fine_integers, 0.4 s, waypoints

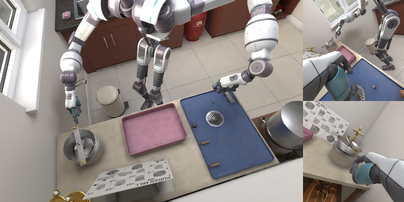R 656 -118 102, 22 14 -97, 83 50 26, 0, tips 45 96 117, 40 136 150, 8 50 80. L 72 650 205, 0 0 -100, -55 83 0, 22, tips 24 -29 133, 25 -88 135, 9 -54 93. Base. Camera 752 675 1113, -37 -35 -86, -56 83 -9
65552,-11824,10216,14694,26142,3467,0,4475,9607,11737,4017,13636,14953,777,5009,8043,7204,65047,20514,-9074,30024,49,2167,2388,-2899,13325,2519,-8767,13525,889,-5444,9308,0,0,0

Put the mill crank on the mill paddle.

65573,-11823,10193,14697,26135,3443,0,4476,9592,11750,4033,13567,14911,778,5010,8032,-2188,70408,13556,-12349,28894,185,2119,2391,-2877,13326,2522,-8774,13521,891,-5449,9236,3,0,5
